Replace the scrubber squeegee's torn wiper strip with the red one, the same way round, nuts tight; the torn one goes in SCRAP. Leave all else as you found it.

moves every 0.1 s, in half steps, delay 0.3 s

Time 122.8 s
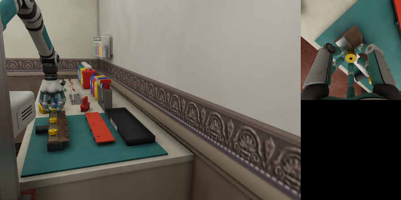C513 R377579536500600500534500406041t500471646i527491646m517523647r483523646l473491646e388458453

Rt500504500i496502500m497496500r503496500l505501500
Rt500504500i496502500m497496500r503496500l504501500
Rt500504500i495501500m497496500r503496500l505502500
R502498499500490500500t500499500i495501500m499500499r500500499l505502500
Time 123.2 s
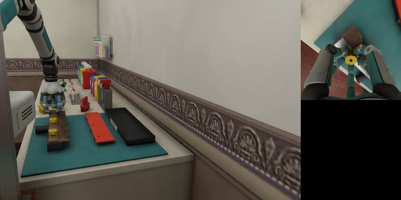C513 R377581536500600500534500406032t500475646i524492646m514519647r486519647l477493646e388459453

R502500499500452500500t500505497i492502496m494492495r505493495l508503496
R502500499501412502500t500515492i480506487m486480486r514481487l520507487
R501498497501394502500t500524486i469510477m480471476r520473477l531511476
R502498499500392500500t500524485i467510475m479470474r521472475l533512474
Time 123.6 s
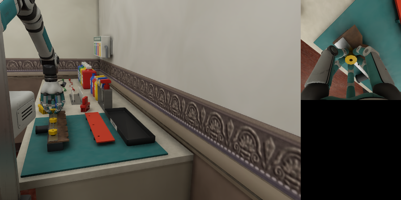C513 R377580536500600500540500408029t500477647i521494647m513518647r487518647l480493648e388459453

R502496499500392500500l532513475
R502496499500392500500m482470475r521473476l531514475
R502496499501392502500i468508476
R502496499501392502500m483469475
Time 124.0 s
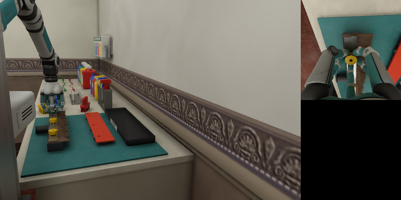C513 R377581536500600500592500461024t500480645i519495646m510518646r488515646l482492646e388459453

R502496499500392500500
R501496497500390500500
R501496497500390500500
R501496497500392500500i467508476m483469474l530515475
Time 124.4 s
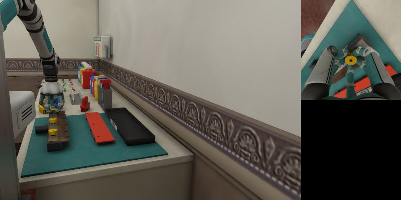C513 R377581536500600500592500538024t500480645i519495646m510517646r488515646l482492646e388459453

R499496498500392500500
R501496497500392500500
R501496497500392500500
R501496497500392500500
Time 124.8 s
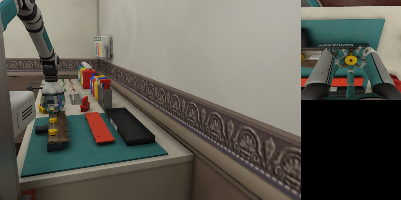C513 R377581536500600500537500593024t500480645i519495646m510517646r488515646l482493646e388459453

R501496497498392501500
R501496497498392501500i467507476m483468474l530516476
R501496497500390500500
R501496497500390500500
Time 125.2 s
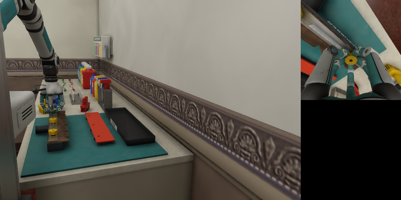C513 R377581536500600501460500592024t500480645i519495646m510517646r488515646l482493646e388459453

R501496497500392500500
R501496497500392500500
R501496497500392500500
R501496497500392500500
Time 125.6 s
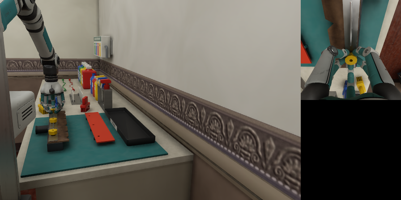C513 R377581536500600500406500535024t500480645i519494646m511517646r488515646l482493646e388459453

R501496497500392500500
R501496497502392499500m484468474l529516476
R501496497502392499500t500520488i471507480m485471478r518476480l526513480
R503496497500390500500t500509496i487503494m493487493r508489494l512506494
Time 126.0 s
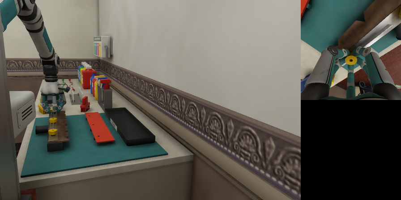C513 R377581536500600500409500458024t500480645i519494646m511517646r488515646l482493646e388459453

R503496497500392500500t500499500i500501500m499500500r500500501l500500501
R504496499500424500500i501500500m500501500r500501500l499500500
R502498499500468500500t500500499r500501499
R502494499500522500500t500500499i500499499m501500499l500501499
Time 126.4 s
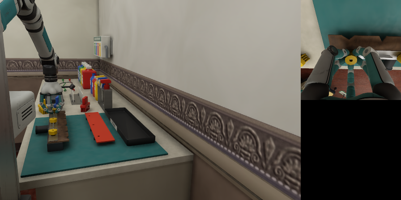C513 R377580536500600500467500406025t500479646i520494646m511517647r488516646l482493646e388458453

R501486497500572500500t500498499i501499499m502500499r500501499l499501499
R501482497500598500500t500495500i505498499m504504499r497505499l494499499
R501488497500606500500t500494501i506498500m505504500r496505500l493498499
R502496499500606500500t500496501l493498500
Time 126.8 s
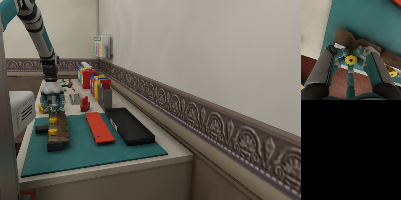C513 R377580536500600500476500403029t500477646i522494646m512519647r487518646l480492647e388458453

R502498499500606500500t500499501l497499501
R502498499500606500500i500499501r500501501l499500501
R501498497500606500500
R501498497500606500500
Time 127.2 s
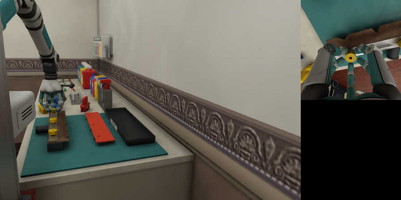C513 R377578536500600500415500447040t500471646i527492646m516523646r483523646l473491646e388457452

R501498497500606500500
R502498499500606500500
R502498499500604500500
R501498497500604500500
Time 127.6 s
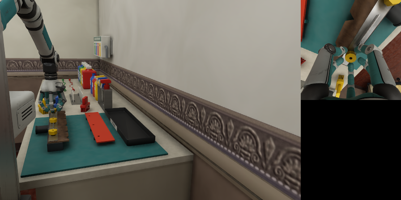C513 R377578536500600500403500522041t500472647i527491647m517523646r483523647l473491647e388457452

R501498497500606500500
R501498497500606500500
R502498499500606500500
R504498499500606500500
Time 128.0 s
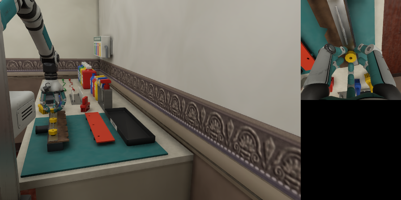C513 R377578536500600500438500578041t500472647i527491647m517523646r483523647l473491647e388457452

R504498499502606499500
R501498497502606499500
R499498498500606500500
R502498499501606502500
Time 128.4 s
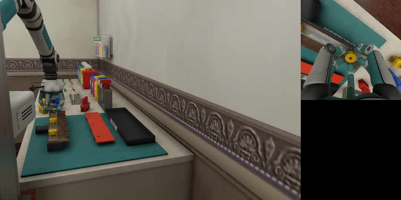C513 R377578536500600500521500598041t500472647i527491647m517523646r483523647l473491647e388457452

R502498499501604502500
R501498497500604500500
R501502497500574500500
R501510497500534500500t500501500i499501500r500499500
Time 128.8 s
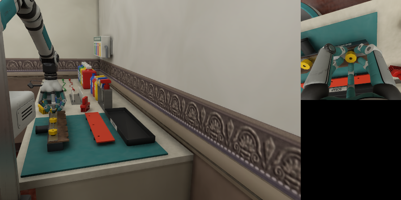C513 R377578536500600500583500555041t500472647i527491647m517523646r483523647l473491647e388457452

R504510499t500504500i496502500m498497500r502496500l504502500
R502506499t500505500i495502500m497496500r503495500l505502500
Rt500505500i495502500l505502500
R501500497t500505500i494502500m497496500r503495500l505502500
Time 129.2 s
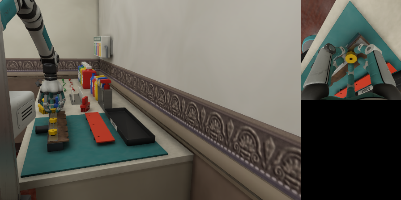C513 R377580536500600500599500515040t500472647i526491647m517523646r484523647l473491647e388458453

Rt500505500i494502500m497496500r503495500l505502500
Rt500505500i499500499m497496500r504495500l505502500
R501498497500498500500t500502499i496501498m499499499r502497498l503501498
R501500497500468500500t500511494i482506490m490487492r511486490l517505491
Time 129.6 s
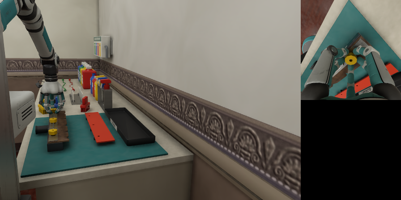C513 R377580536500600500599500515029t500478647i521493647m514519647r487518647l478493647e388459453

R502500499500428500500t500521487i469510480m483477481r518476480l528509481
R502498499500402500500t500526483i463511472m479471474r522470473l534511474
R501496497500396500500i464510473m480472475r522471473
R501496497500394500500i465509474
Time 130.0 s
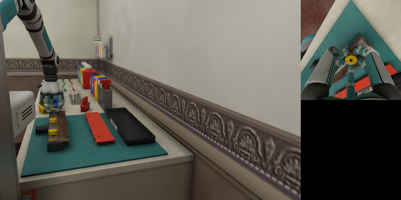C513 R377580536500600500595500531025t500480647i520494647m512517646r487516647l480494647e388459453

R502496499500394500500t500524484m481473476r523472474l533509475
R502496499501394502500
R502496499501396502500
R502496499500396500500
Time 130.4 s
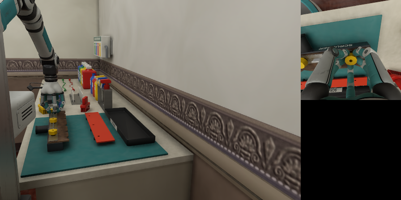C513 R377580536500600500547500588023t500481646i519495646m512516646r487515646l480494646e388459453

R502496499500394500500
R502496499500394500500
R501496497500394500500i464508474r523473474
R501496497502394499500
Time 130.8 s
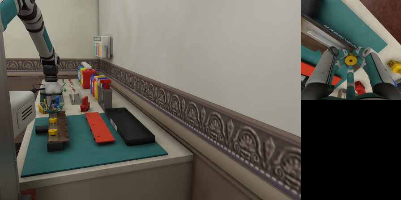C513 R377580536500600500483500598023t500481646i519495647m512516646r487515646l481494646e388459453

R501496497500394500500
R501498497500396500500
R502498499500396500500
R501498497500394500500
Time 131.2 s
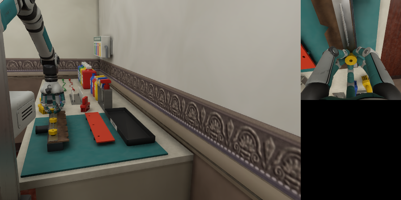C513 R377580536500600500413500550023t500481646i519495647m512516645r488516646l481495646e388458453

R501498497500394500500
R501498497500394500500
R501498497500394500500i464507474m479474477l533508476
R502498499500396500500
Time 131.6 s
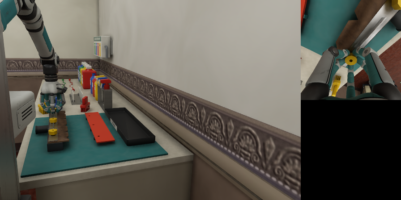C513 R377580536500600500401500484023t500481646i519495647m512516645r488516646l481495646e388458453

R502498499500396500500
R501498497500396500500
R501496497500422500500
R501490497501462502500
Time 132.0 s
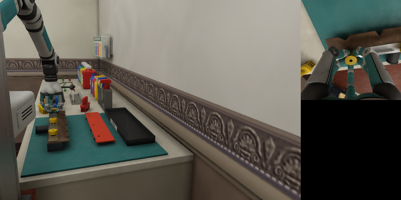C513 R377580536500600500448500415023t500481646i519494647m512516646r488516646l481495646e388459453

hold
R502494499
Rl534507476
hold
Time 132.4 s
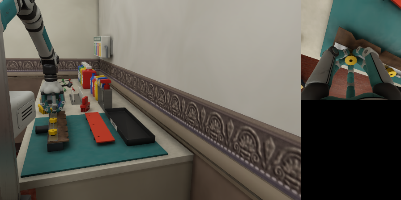C513 R377580536500600500491500400023t500481646i519494647m512516646r488516646l481495646e388458453

hold
R503482497
R505456496500502500500i464506474m479475477r524474475
R522450479509524501500
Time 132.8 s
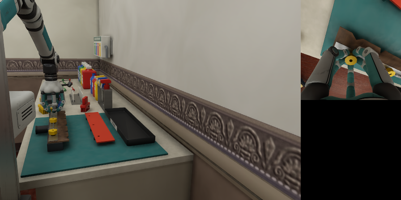C513 R377579536500600500491500400023t500481646i519494647m512516645r488515646l481494646e388458453

R546468454518558502500
R567482435524582506500
R575486430528590511500
R578488426529592514500
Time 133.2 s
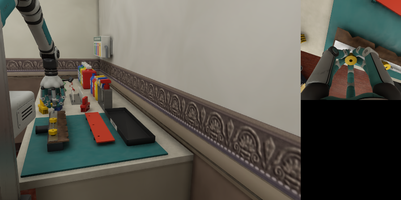C513 R380572533500600505479504402023t500481646i519494647m512516645r488516646l481494646e389452449

R577490427527594519500
R576492425520594522500
R578494426514594525500
R578496426508594525500l534506476
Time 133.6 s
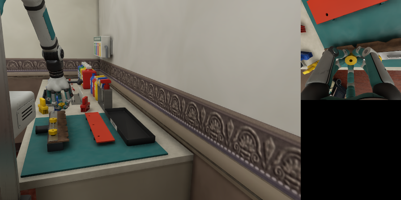C513 R396569519501597525423516439023t500481646i519494647m512516645r488516646l481494646e396436435

R578496426504594526500
R579498428501596525500
R579498428499596524500
R579500428499594524500
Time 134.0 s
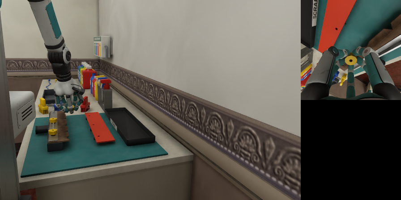C513 R414568502504594533401500513023t500481646i519494647m512516645r488516646l481494646e404426422

R579502428501594523500
R575508430498590522500
R571514435496586523500
R568522439492582523500
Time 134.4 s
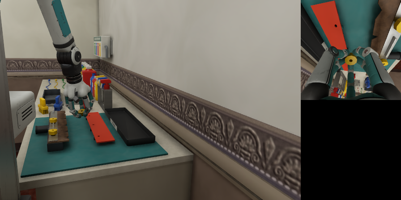C513 R431569487508595529434484574023t500481646i519494647m512516645r488516646l481494646e410423416

R565530442489578521500
R564534445486576518500
R562536444485576517500
R561534446484576515500
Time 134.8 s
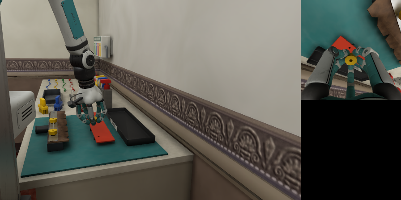C513 R444572475507598520485481597023t500481646i519494647m512516645r488516646l481494646e415424414

R561534446483576511500
R550540457486562508500
R530548473491538504500
R512548487494518502500t500525483i463505473l534505476
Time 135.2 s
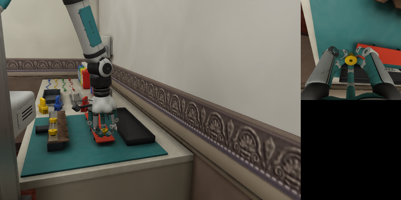C513 R457580463502600507541493591023t500481646i519494647m512516645r488516646l481494646e426428417

R504538494
R499524498t500514492i480503489m488487490r513486489l519503490
Rt500501500i500501500m499500500r500500501l500501500
Rt500499500i501500500m500501500r500501500l499500500
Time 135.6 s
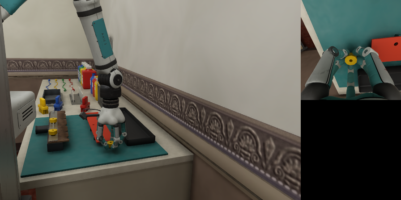C513 R463591458499600500563501578023t500481646i519494647m512516645r488515646l481494646e435437423

hold
R499498498t500500499m500500499r500500499l500500499
Rt500499499i500500499m500500499r500500499
Rt500496499i504498499m502503499r498504499l496498499
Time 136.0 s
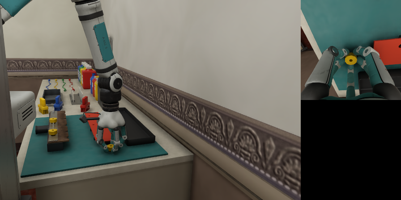C513 R463592458500600500563500578028t500478647i522494647m513518646r487517647l478494647e436438424

Rt500493500i507497499m504506500r496506499l494497500
Rr496506500l494497500
Rt500497501i503498500m502503501r498503501l497499501
hold
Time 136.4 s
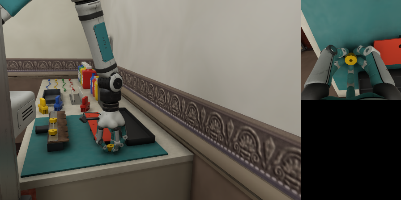C513 R463592458500600500563500578034t500475646i524493646m515520645r485520646l476492646e436438424

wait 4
R497500499
hold
hold
hold
R499462498
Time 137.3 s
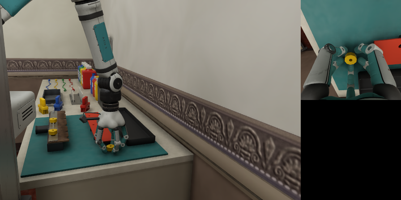C513 R463592458500600500563500578041t500472647i528491646m517523646r483523647l473491647e436438424

R497426499502502499500
R487412505506508498500
R470424512509520496500
R443440531519540495500
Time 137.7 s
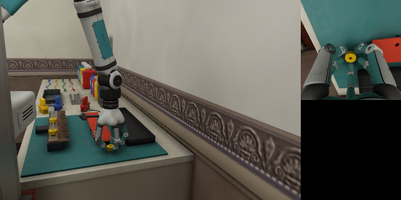C513 R463585458500600500563500578041t500472647i528491646m517523646r483523647l473491647e432433420

R417454546528556493500
R411466548527560498500
R419476545525556503500
R423484545523556508500
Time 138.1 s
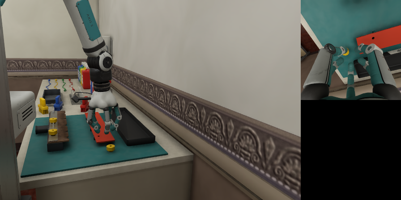C513 R454573463504599510578490562041t500472647i528491646m517523646r483523647l473491647e423425413

R416490548518558514500
R411492552514560520500
R407496554511562523500
R408500555510562524500
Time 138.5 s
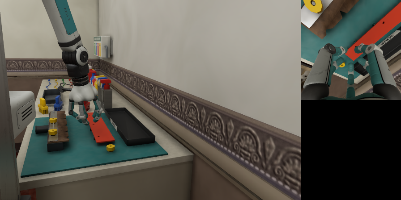C513 R434568475509596525598486517041t500472647i528491646m517523646r483523647l473491647e410421410

R413502551502560523500
R421504546495554521500
R429506543488552520500
R430508545481552516500
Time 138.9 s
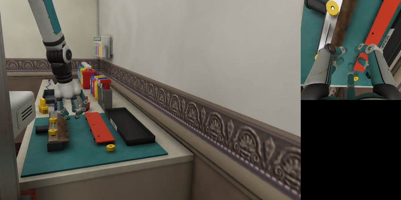C513 R415568487506596527596502472041t500472647i528491646m517523646r483523647l473491647e403422415

R430510545475550514500
R433510543472548511500
R445508535477540507500
R467504519486524503500
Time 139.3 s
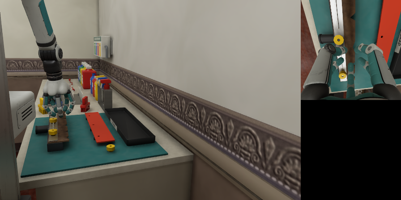C513 R399570496502599512578506438041t500472647i528491646m517523646r483523647l473491647e398428425

R487500505494510502500
R500498500499504503500
hold
hold
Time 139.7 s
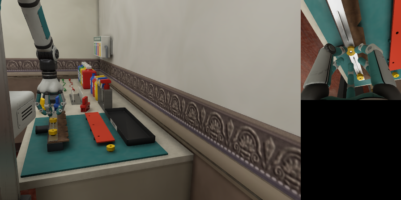C513 R391571501501600500564499423041t500472647i528491646m517523646r483523647l473491647e395433432

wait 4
R504498499
hold
hold
hold
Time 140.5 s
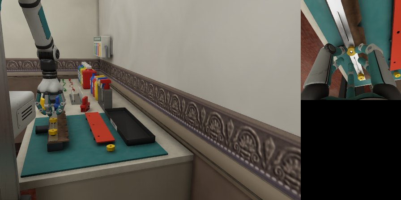C513 R391571501500600500564500423041t500472647i528491646m517523646r483523647l473491647e395433432

R501520497
R501540497
R501548497
R502540499
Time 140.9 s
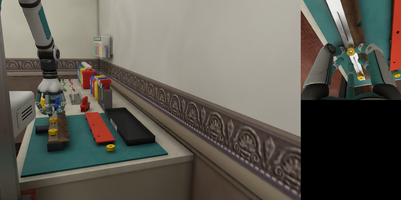C513 R391571501500600500564500423041t500472647i528491646m517523646r483523647l473491647e395433432

R501524497
hold
hold
Rt500502500m499499501r502498500l502500500
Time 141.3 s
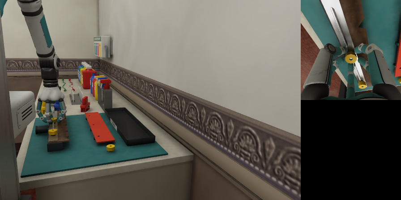C513 R391581501500600500564500423041t500472647i528491646m517523646r483523647l473491647e395438438

Rt500505500i496502501m497497501r503496500l505501500
Rt500505500m497496500r503495500
Rt500505500i496502500m496495500r503495500l505502500
Rt500505500i494502500m496495500r504495500l505502500
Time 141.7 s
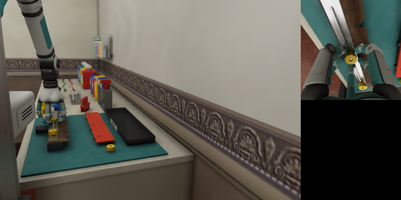C513 R391581501500600500564500423038t500474647i527491646m516522647r484522647l474491647e395438438

Rt500505500i494502500m496495500r504495500l505502500
Rt500501500m499499500r504495500l506502500
Rt500506497i493502496m494492495r505493496l508503496
Rt500516491i479506487m486481486r513482486l521507487
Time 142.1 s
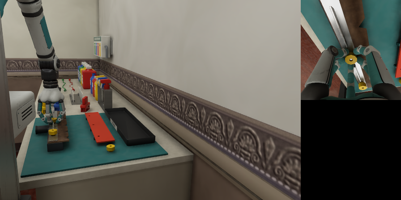C513 R391581501500600500564500423027t500478647i522493647m513518648r488517648l479493647e395438438

Rt500525484i468510476m479472475r520473475l532510476
Rt500527483i466511474m478470473r521471473l534511474
Rt500526483r521472474l533510474
Rm478471474l533509475
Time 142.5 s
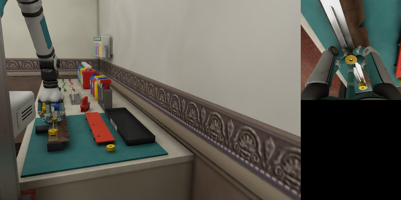C513 R391581501500600500564500423024t500480647i521494647m513517647r489515647l481494647e395438438

Ri467509475
Rm478472474l533508475
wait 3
R500494500
hold
hold
R502494499500456500500
R502494499500412500500
R500494500500392500500i467508476r523473474l533508475
